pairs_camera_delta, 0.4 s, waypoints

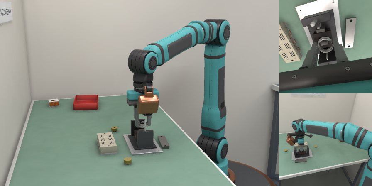R 12 108 1214, 0 97 25, 98 -6 21, 34. Camera 1359, 0 -97 -26

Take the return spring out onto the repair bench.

position x=+68 y=-28 z=+59 rotation rx=+0.0 ry=-0.2 rz=+0.2 grip=-6
